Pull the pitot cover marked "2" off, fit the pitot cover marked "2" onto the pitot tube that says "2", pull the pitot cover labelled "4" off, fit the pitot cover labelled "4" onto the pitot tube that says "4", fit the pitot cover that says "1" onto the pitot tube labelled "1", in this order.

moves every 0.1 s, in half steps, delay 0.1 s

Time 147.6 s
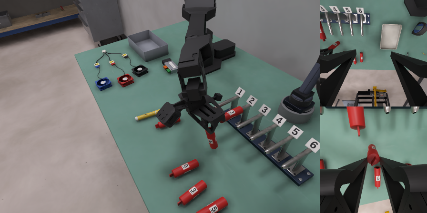C543 R526619347522597492547482414023 L569570305501600499546499411066

R472516579534494480500
R481518566528496483500
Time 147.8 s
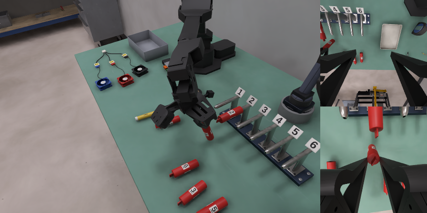C543 R523621356530595506549490413023 L569570305501600499546499411066

R486518540515498492500
R487520515504498502500
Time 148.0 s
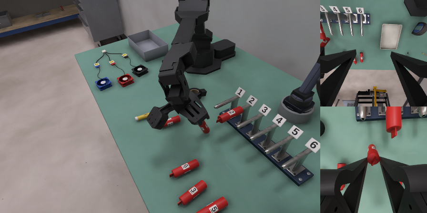C543 R521623362534593515549496413023 L569570305501600499546499411066

R480512496490498517500
R470504481479498530500
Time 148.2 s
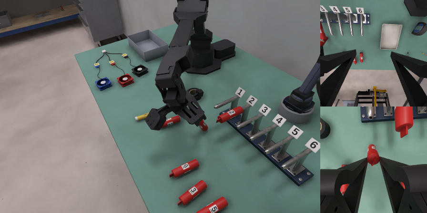C543 R520625364535592518550498413023 L569570305501600499546499411066

R463502476474498539500
R467506473472498541500
